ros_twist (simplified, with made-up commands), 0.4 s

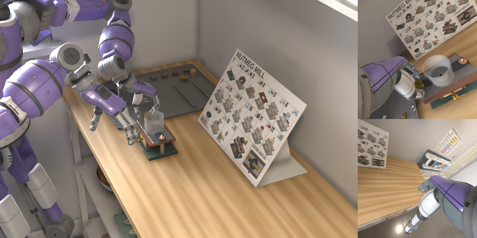R 457 -154 316, 0 0 -100, 100 0 0, 96, tips 15 -12 123, 21 106 124, 4 106 125, -13 107 122. L 345 285 90, 0 0 -100, -68 -73 0, 30, tips 16 -24 124, 24 -70 125, 6 -69 125, -10 -40 66. Base. Camera 1050 -1219 1120, -31 79 -54, 93 36 0

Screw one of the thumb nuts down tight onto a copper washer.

right_twist: {linear: {x: 0.000, y: 0.000, z: 0.000}, angular: {x: 0.00, y: 0.00, z: 0.00}}
right_gripper: {position: 0.096}
right_thumb: {thumb_x: 0.000, thumb_y: 0.000, thumb_z: 0.000}
right_index: {index_x: 0.000, index_y: 0.000, index_z: 0.000}
right_middle: {middle_x: 0.000, middle_y: 0.000, middle_z: 0.000}
right_ring: {ring_x: 0.000, ring_y: 0.000, ring_z: 0.000}
left_twist: {linear: {x: 0.002, y: 0.000, z: -0.001}, angular: {x: -0.01, y: -0.01, z: 0.67}}
left_gripper: {position: 0.007}
left_thumb: {thumb_x: 0.001, thumb_y: -0.016, thumb_z: -0.001}
left_index: {index_x: -0.002, index_y: 0.015, index_z: 0.000}
left_middle: {middle_x: 0.000, middle_y: 0.009, middle_z: -0.002}
left_ring: {ring_x: 0.000, ring_y: 0.000, ring_z: 0.000}
cmd_vel: {linear: {x: 0.000, y: 0.000}, angular: {z: 0.000}}
